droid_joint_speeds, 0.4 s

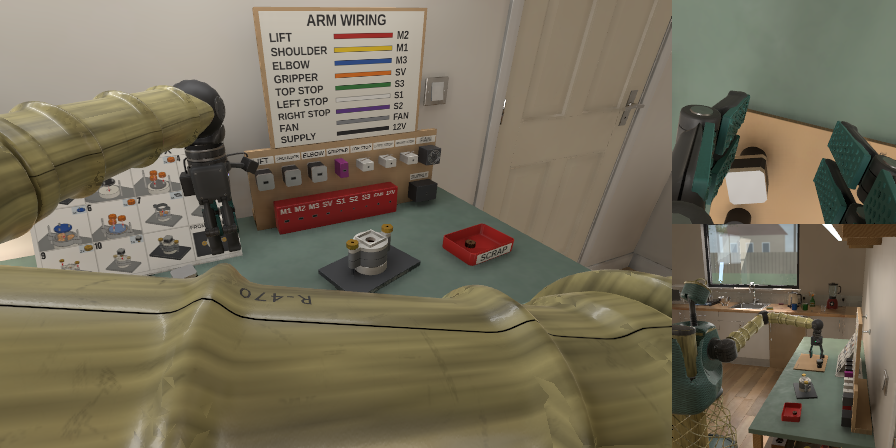R joints 103 1 -94 107 -103 90 67, 454 -734 963, 0 1 -100, -7 100 1, 60. Torso joints 526. Camera 365 -162 1263, -20 -86 -47, -97 24 -3

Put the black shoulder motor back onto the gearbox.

[0.01, -0.03, 0.11, -0.33, 0.01, -0.03, -0.33, 0.46, 0.000]
